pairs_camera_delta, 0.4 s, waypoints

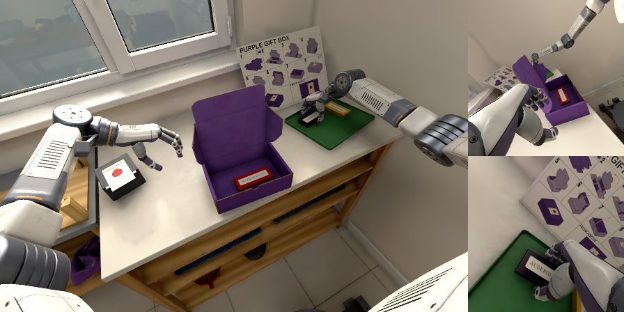R 331 -167 909, 9 69 72, -58 -55 60, 59, tips 15 8 125, 21 82 125, 4 82 126, -13 82 122, -27 81 109. L -178 9 580, 45 66 60, -81 59 -4, 50, tips 16 -14 124, 21 -79 125, 4 -79 125, -12 -80 122, -28 -82 109. Base. Camera 1440, -9 -69 -72

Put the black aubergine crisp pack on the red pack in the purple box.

R: position x=+0 y=+0 z=+0 rotation rx=+0.3 ry=+0.1 rz=-0.1 grip=-21 thumb thumb_x=+0 thumb_y=+3 thumb_z=+0 index index_x=+0 index_y=-4 index_z=+0 middle middle_x=+0 middle_y=-8 middle_z=+0 ring ring_x=+0 ring_y=-8 ring_z=+0 little little_x=+0 little_y=-8 little_z=+0 | L: position x=+0 y=+0 z=+0 rotation rx=-0.1 ry=-0.2 rz=-0.1 grip=+1 thumb thumb_x=+0 thumb_y=+0 thumb_z=+0 index index_x=+0 index_y=+0 index_z=+0 middle middle_x=+0 middle_y=+0 middle_z=+0 ring ring_x=+0 ring_y=+0 ring_z=+0 little little_x=+0 little_y=+0 little_z=-1 | base forward=+0 left=+0 turn_left=+0.0
